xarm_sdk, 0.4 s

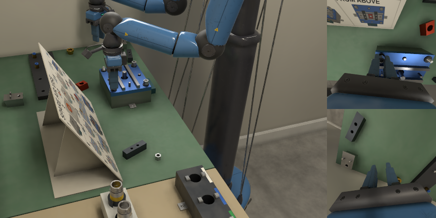R 294 -400 952, 0 0 -100, 87 50 0, 27. L 381 -26 953, 0 0 -100, -25 -97 0, 16. Base. Camera 829 1117 1711, -41 -71 -58, -88 47 4
right.set_servo_cartesian([293.6, -400.1, 951.9, -180.0, -0.1, 120.1])
right.set_gripper_position(247)
left.set_servo_cartesian([381.3, -26.3, 953.3, -179.9, -0.1, -14.6])
left.set_gripper_position(146)
base.move(0.0, 0.0, 0.0)

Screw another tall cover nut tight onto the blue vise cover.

right.set_servo_cartesian([293.5, -400.1, 952.0, -180.0, -0.1, 120.1])
left.set_servo_cartesian([381.4, -26.4, 955.0, -179.9, -0.1, -14.5])
left.set_gripper_position(246)
base.move(0.1, 0.0, 0.0)
